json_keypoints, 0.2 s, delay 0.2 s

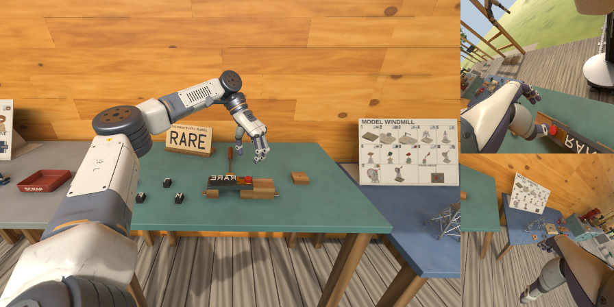R 537 -199 332, 0 0 -100, 100 0 0, 96, tips 15 -12 123, 21 106 124, 4 106 125, -13 107 122, -28 104 102. L 557 382 190, 0 1 -100, -2 100 1, 51, tips 16 -14 124, 24 -79 125, 6 -80 125, -10 -40 64, -22 -40 58. Head 42 28. Camera 117 61 483, 65 59 -47, 67 -74 0
{"right": {"points": [537.3, -199.1, 452.0, 479.2, -198.9, 332.1, 595.2, -198.9, 332.0], "thumb": [14.9, -12.0, 123.1], "index": [21.1, 105.6, 124.2], "middle": [3.9, 106.3, 125.3], "ring": [-12.5, 106.7, 121.6], "little": [-28.1, 104.4, 102.2]}, "left": {"points": [557.0, 381.7, 309.7, 556.7, 417.7, 189.9, 558.1, 347.1, 189.5], "thumb": [15.6, -13.9, 124.5], "index": [23.5, -79.4, 125.5], "middle": [6.1, -79.8, 125.2], "ring": [-9.8, -40.3, 63.7], "little": [-21.8, -39.7, 57.6]}, "head": [0.739, 0.490]}

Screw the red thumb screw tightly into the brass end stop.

{"right": {"points": [537.6, -198.5, 452.0, 479.5, -198.4, 332.0, 595.5, -198.5, 331.9]}, "left": {"points": [549.8, 377.2, 327.6, 548.9, 412.7, 207.6, 550.2, 341.7, 207.6], "thumb": [14.6, -13.9, 124.5], "index": [23.4, -80.4, 125.4], "middle": [6.2, -79.7, 125.2], "ring": [-9.8, -40.3, 66.3], "little": [-20.9, -38.7, 59.9]}}
